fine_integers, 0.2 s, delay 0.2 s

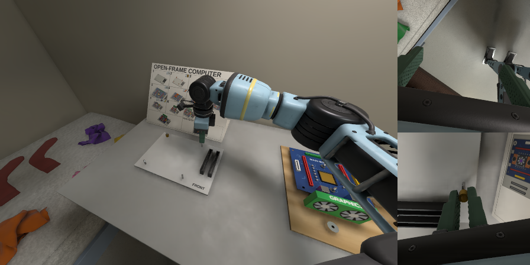R 608 -96 60, -1 0 -100, 95 -30 0, 13. L 358 460 102, -1 0 -100, 0 -100 0, 110. Base. Camera 222 -14 437, 74 -13 -66, -17 -99 0
60794,-9636,6017,-25289,-18615,96,1258,35782,46026,10246,31382,-4,-110,11000,0,0,0

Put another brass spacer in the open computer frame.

60724,-9625,4427,-25288,-18615,82,973,35788,46021,10245,31383,-5,-112,11000,14,22,0
